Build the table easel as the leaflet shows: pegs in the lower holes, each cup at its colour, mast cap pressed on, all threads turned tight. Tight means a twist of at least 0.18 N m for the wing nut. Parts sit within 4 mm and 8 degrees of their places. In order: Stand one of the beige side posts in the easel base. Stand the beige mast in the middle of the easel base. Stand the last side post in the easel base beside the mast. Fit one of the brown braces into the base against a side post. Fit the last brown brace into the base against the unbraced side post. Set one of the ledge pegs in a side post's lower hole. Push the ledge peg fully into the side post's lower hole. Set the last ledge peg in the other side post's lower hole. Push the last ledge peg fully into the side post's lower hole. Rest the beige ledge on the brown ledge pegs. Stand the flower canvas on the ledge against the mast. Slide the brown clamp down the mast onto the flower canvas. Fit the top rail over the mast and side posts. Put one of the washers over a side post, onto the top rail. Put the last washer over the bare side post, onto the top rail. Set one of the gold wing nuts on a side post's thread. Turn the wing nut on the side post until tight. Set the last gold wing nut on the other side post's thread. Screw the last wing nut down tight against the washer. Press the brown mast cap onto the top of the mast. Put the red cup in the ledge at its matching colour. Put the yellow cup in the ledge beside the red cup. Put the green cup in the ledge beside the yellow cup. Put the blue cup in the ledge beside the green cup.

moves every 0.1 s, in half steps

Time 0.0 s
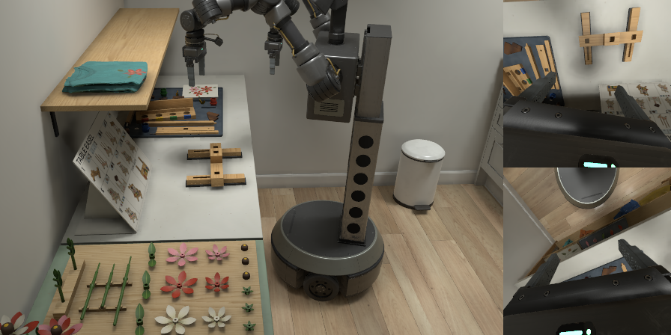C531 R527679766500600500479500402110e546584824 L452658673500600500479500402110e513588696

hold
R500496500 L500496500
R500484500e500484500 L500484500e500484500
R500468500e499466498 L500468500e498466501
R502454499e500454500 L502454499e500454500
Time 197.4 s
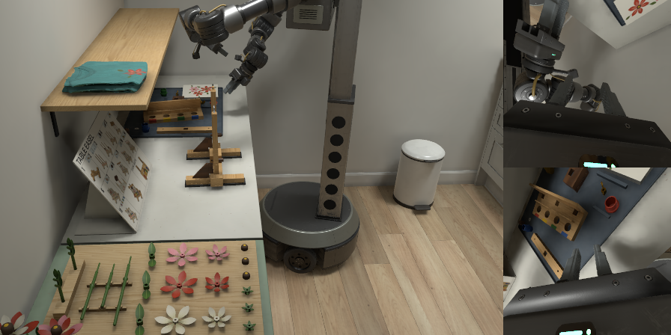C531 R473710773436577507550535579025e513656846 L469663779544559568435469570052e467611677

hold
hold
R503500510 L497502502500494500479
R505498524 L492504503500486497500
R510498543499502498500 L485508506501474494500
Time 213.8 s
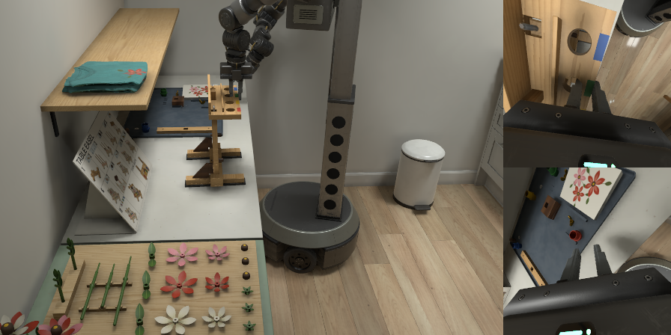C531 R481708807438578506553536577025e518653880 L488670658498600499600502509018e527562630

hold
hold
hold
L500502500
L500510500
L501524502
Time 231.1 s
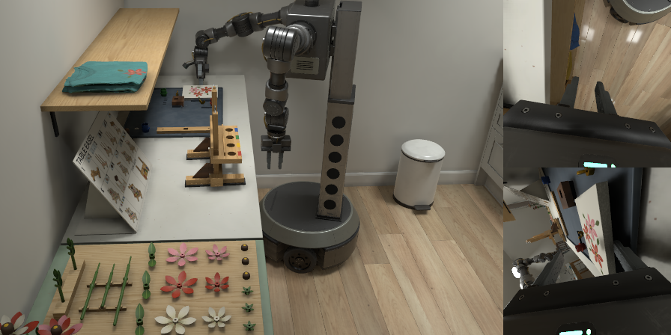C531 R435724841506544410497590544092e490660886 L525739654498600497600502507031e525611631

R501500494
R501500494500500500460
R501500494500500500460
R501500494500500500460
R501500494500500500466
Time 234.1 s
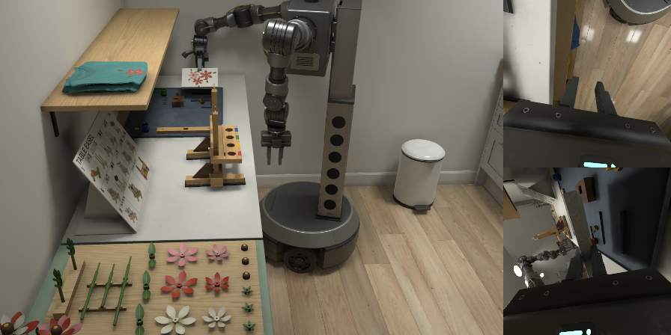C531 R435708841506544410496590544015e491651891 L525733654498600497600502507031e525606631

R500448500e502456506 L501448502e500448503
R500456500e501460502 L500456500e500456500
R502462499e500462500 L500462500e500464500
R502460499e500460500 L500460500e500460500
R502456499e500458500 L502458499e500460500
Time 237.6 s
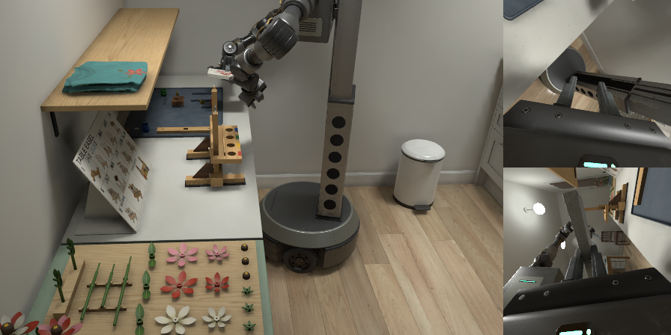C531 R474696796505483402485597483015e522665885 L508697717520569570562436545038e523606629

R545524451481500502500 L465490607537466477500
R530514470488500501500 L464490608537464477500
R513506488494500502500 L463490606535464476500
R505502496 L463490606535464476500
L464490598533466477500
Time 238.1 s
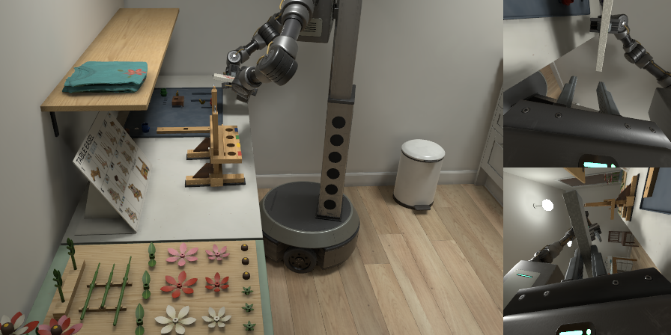C531 R480699790505476403483595475015e524670879 L498694745506538592531412535038e524631635

L467492588531470479500
L475494567524476485500
L484496542514484489500
L492498519506492495500
hold
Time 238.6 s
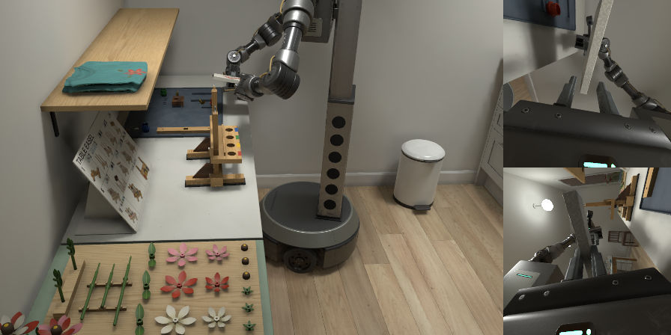C531 R480699790505476403483595475015e524670879 L493693758495523597516404524038e528647643

L500500500
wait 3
L502500499
hold
L502500499
hold
hold
L501500504
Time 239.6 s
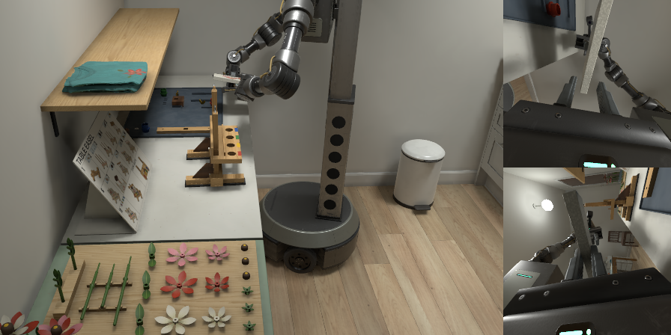C531 R480699790505476403483595475015e524670879 L493693758495524597517404524038e528646643

L498502511
L500504523
L499506531
L499508538497500500500
L497510540
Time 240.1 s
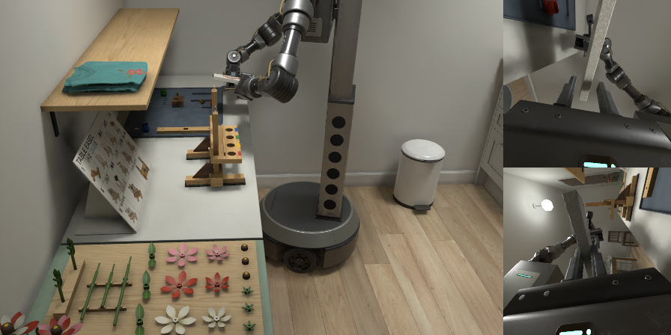C531 R480699790505476403483595475015e524670879 L493695765495525597516405525038e527652647

L499506531
L500504520
hold
L500500503500500500471
L500500500
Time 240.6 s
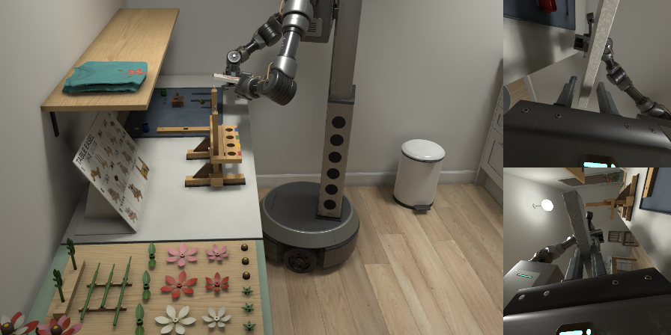C531 R480699790505476403483595475015e524670879 L493695769495525597516405525033e526655650

hold
hold
hold
hold
L500500500500500500494
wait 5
R500500500500500500516
hold
hold
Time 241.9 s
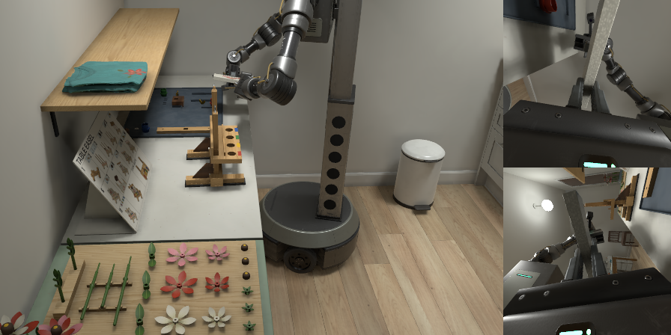C531 R479699790505476403483595475022e524670879 L493696769495525597516405525016e526655650

hold
hold
hold
R501500504
R502502509
R499504518
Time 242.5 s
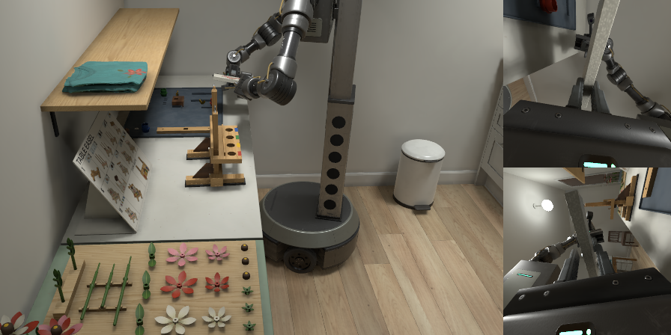C531 R480699791505476403483595475031e524670879 L493696769495525597516405526016e526655650

R499506531
R496508548500498500500
R497508562500496497500
R495506576501492494500 L501496494500500503500
R496502581500490493500e459460516 L502490483496504505500
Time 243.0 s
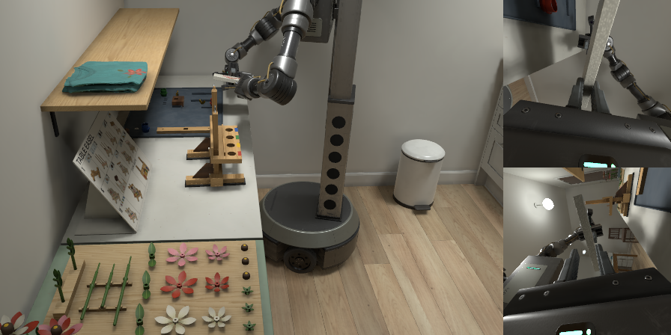C531 R479701807508476403487596475031e520665885 L493695768495526597517405526016e526655650

R496498571501490494500 L507480462490510507500
R496498551499492496500 L510470434486516511500
R499498528500494497500 L513464412482520516500
R501498512 L515462394477524520500
L517466387475526519500
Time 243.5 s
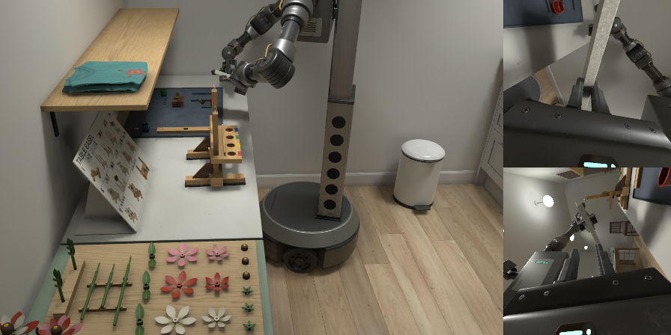C531 R478701816512476404491596475031e514658887 L496687747506542591534414537016e523634637

L516470382473528518500
L516474379473528518500
L514474379473528521500
L514474379473528521500
L516474379473528518500
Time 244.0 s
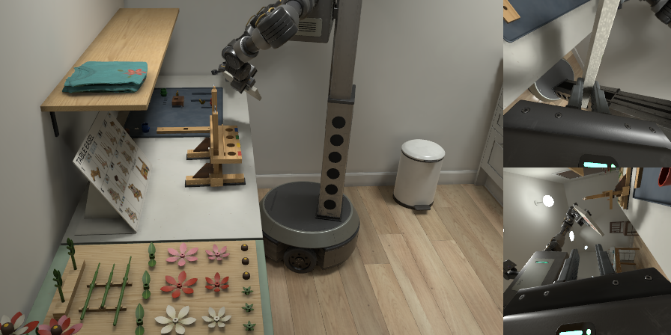C531 R478701816512476404491596475031e514658887 L499680715518565574559432545016e523598628

L515474381473526518500
L514474379472526519500
L511474379473528521500
L511472376473528521500
L510472374472526519500
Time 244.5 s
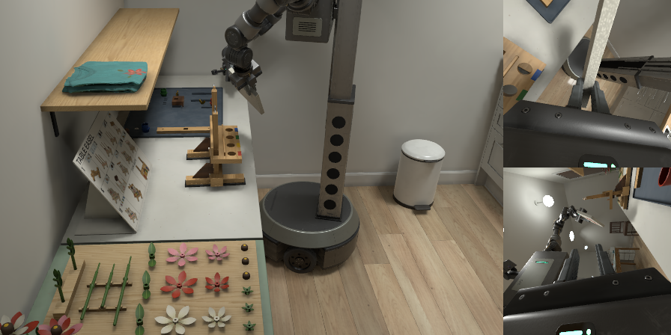C531 R478701816512476404491596475031e514658887 L502673683519584551580456542016e526566632

L510472377473526518500
L500476384473526518500
L487482390472528519500
L467492400473528521500
L447500407471526522500
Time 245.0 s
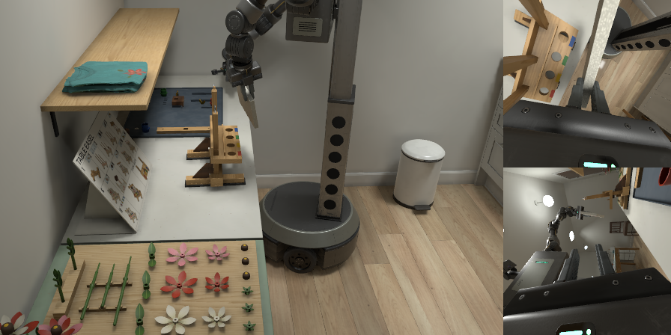C531 R478701816512476404491596475031e514658887 L499669654513596524594481528016e529550638

L427506417471526522500
L412514427471526522500
L412520441475522519500
L426524456481518517500
L449522473488512511500
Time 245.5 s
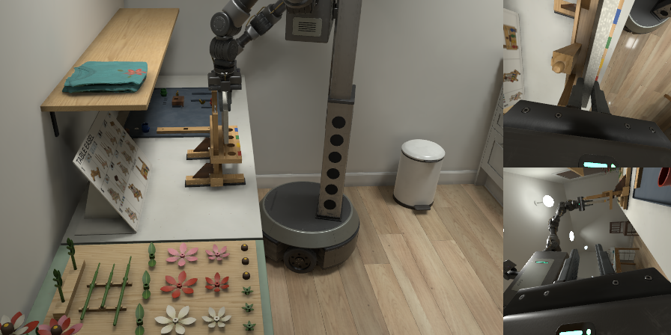C531 R478701816512476404491596475031e514658887 L478673637499600501599501510016e521554638

L474518489
L492512499
L500506503498500501500
hold
hold
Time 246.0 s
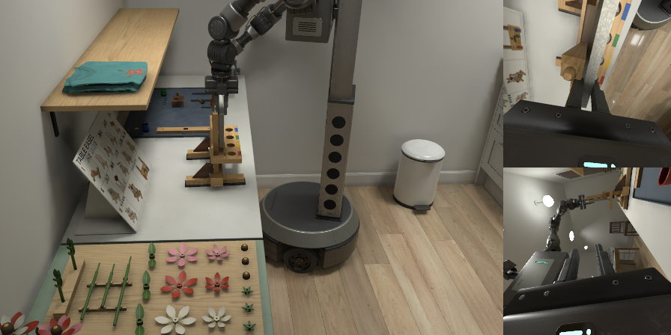C531 R478701816512476404491596475031e514658887 L476675637497600499600503509016e519558637

hold
L500500500503500500500
L497504500503498500500
L494508499
L497510500
L497510500
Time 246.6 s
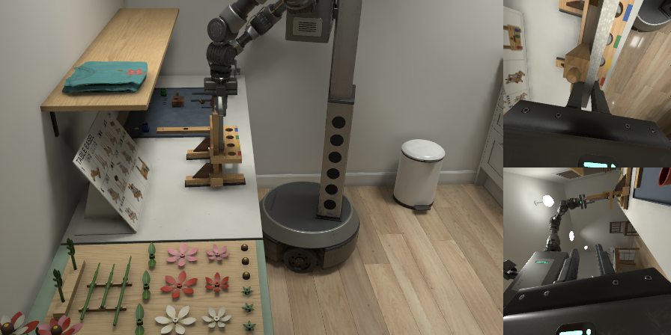C531 R478701816512476404491596475031e514658887 L475677637497600500599503510016e519559637

L500510500
L501510502
L501510502
L500508500
L500508500
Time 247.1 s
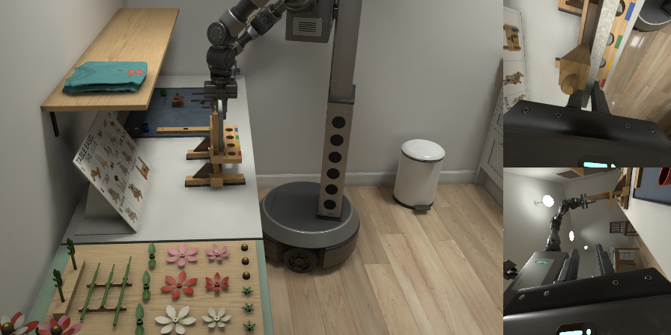C531 R478701816512476404491596475031e514658887 L475680637497600500599503510016e518562636

L501510502
L501510502
L500498500
hold
hold
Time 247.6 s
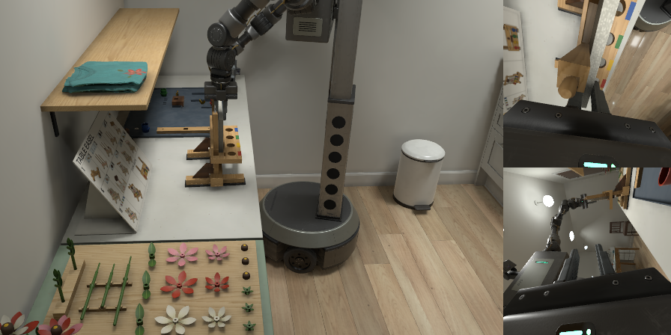C531 R478701816512476404491596475031e514658887 L475680637497600500599503510016e518563636

hold
hold
hold
hold
hold
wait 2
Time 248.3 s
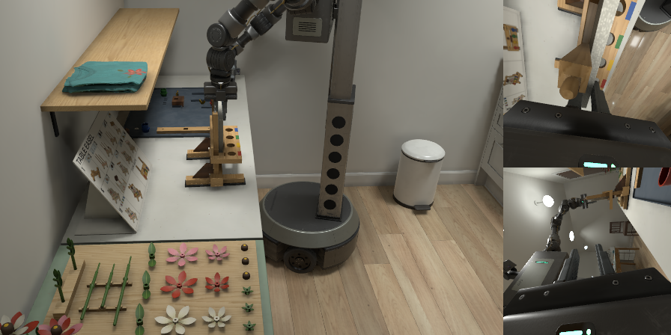C531 R478701816512476404491596475031e514658887 L475680636497600500599503510016e518563636

L498498501
hold
L498498501500502500500
hold
L498498501500500500500
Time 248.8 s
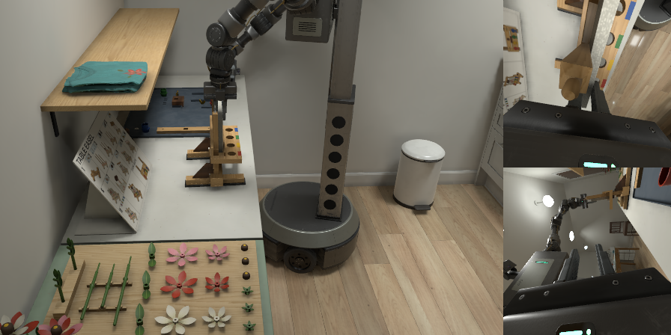C531 R478701816512476404491596475031e514658887 L475680637498600500600502509016e518563636

hold
hold
hold
L500500500500500500513
hold
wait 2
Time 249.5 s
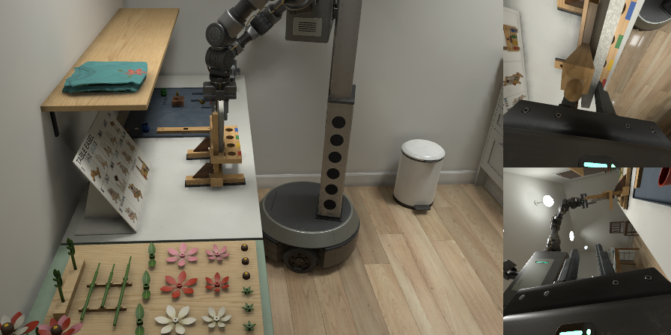C531 R478701816512476404491596475031e514658887 L475680637498600500600502509029e517563636

L501494502
L501486502
L497472500501500502500
L489454498504498505500
L470438500507494510540
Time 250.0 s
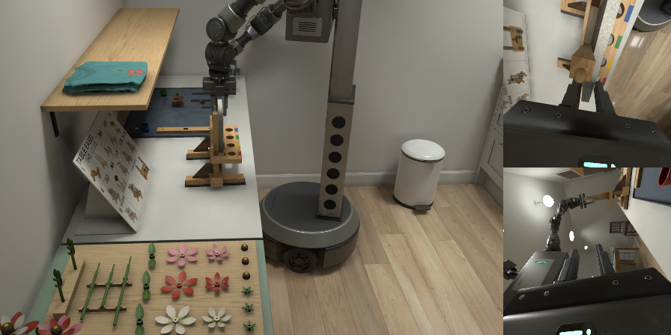C531 R478701816512476404491596475031e514658887 L474675637496600501599504510029e519558637

L449426499514490515540
L430422498519488521540
L421426495521486524537
L429440496519488521500
L450460498514490515500
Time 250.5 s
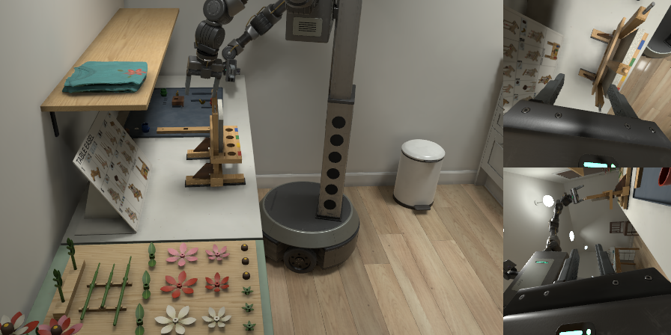C531 R478701816512476404491596475031e514658887 L457656636479597515596518522082e525554637

L468482511508490511500
L482504529508488507500
L482520556509482506500
L478532580515474506500
L471542600517468509500
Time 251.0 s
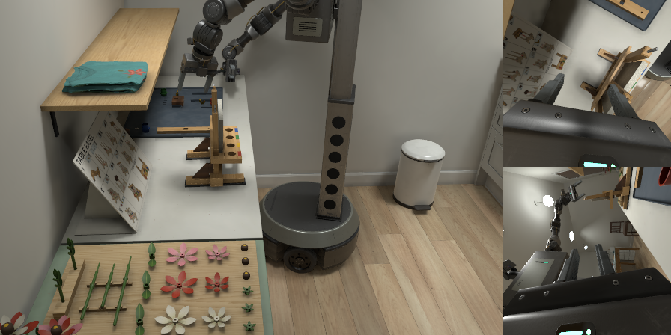C531 R478701816512476404491596475031e514658887 L451656644470594519591522535082e527560634

L467544605519466508500
L467544608520464510500
L467546613520462510500
L467546613520462510500
L467544613520462510500
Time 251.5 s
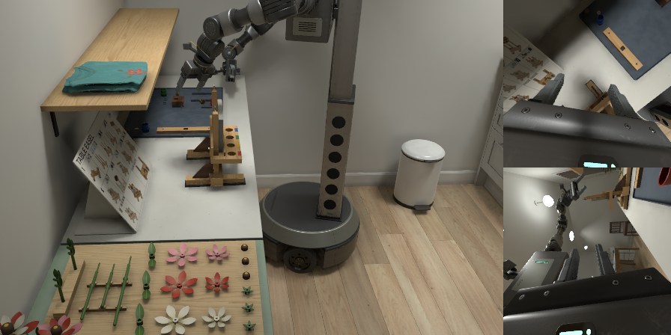C531 R478701816512476404491596475031e514658887 L442670676454586523570519569082e522584629

L468544607520464510500e478708511
L467544605517468509500
L469544611513472508500
L470544616511474504500
L472544615508476504500
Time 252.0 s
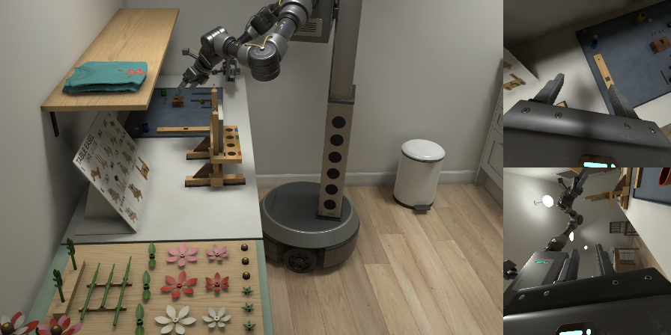C531 R478701816512476404491596475031e514658887 L434681704442579520546511588082e511631640

L473544613507480502500
L475542609504482502500
L477540603503484500500
L483534586503486500500
L488524560503490500500
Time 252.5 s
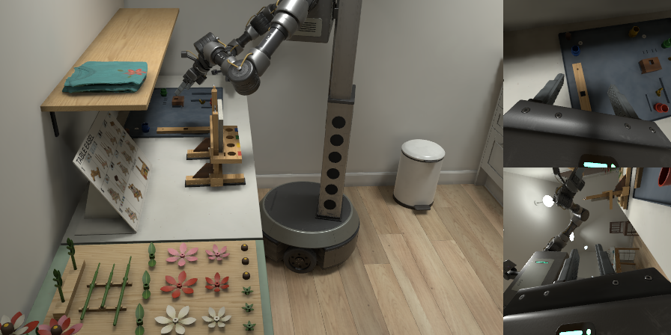C531 R478701816512476404491596475031e514658887 L428692731438578514531508595082e495652665

L493512533
L498504511500498500500
hold
hold
L500500500
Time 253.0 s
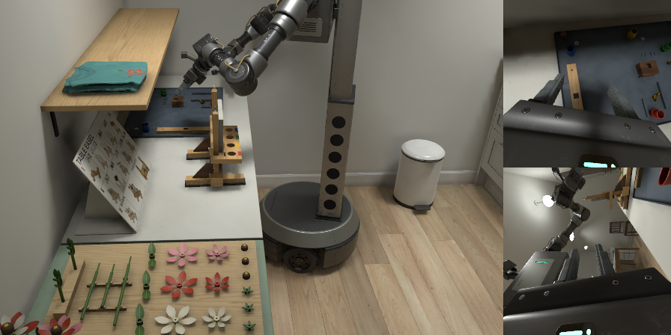C531 R478701816512476404491596475031e514658887 L427694736438577513529507595082e493655670

L499502506
L498504514500498500500
L493512530501496502500
L487520552503492500500
L483530573503488500500
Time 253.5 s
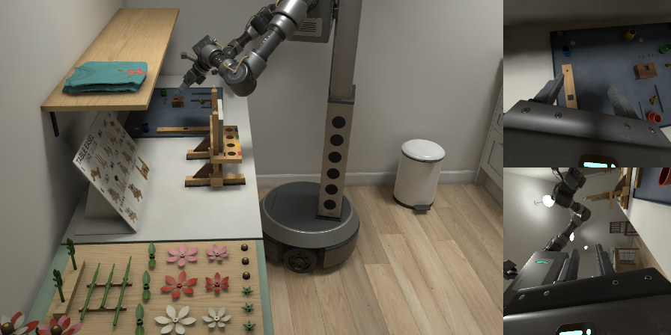C531 R478701816512476404491596475031e514658887 L425696742438577512526507596082e491658676

L479534591503486500500
L478538600503484500500
L479538604503484500500
L479540604504484502500
L477540603504484502500
